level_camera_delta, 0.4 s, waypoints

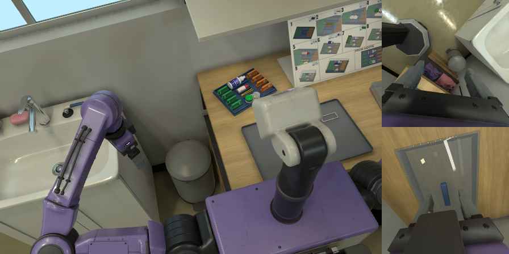R 688 960 758, 0 100 0, -9 0 100, 59. L -284 746 440, 0 100 1, -69 0 72, 93. Base. Camera 1827, -12 82 56, 99 14 0

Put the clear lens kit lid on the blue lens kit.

R500515501500500500500 L500500500 B500500500
